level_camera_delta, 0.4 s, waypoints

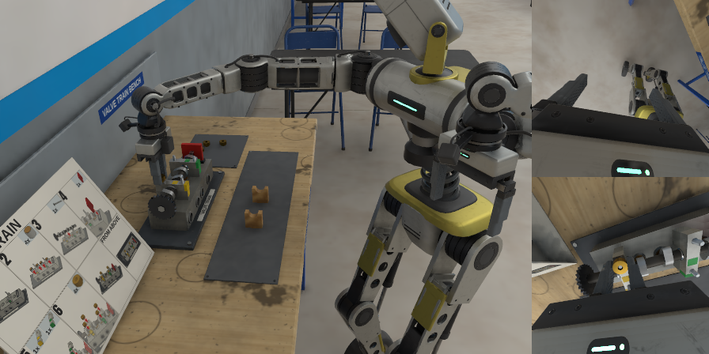R -296 617 1075, 0 100 0, 22 0 98, 24. L 309 453 654, 0 100 0, -46 0 89, 110. Base. Camera 745, -2 50 86, 100 4 0

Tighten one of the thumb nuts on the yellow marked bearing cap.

R500500500500610500491 L499500500 B500500500
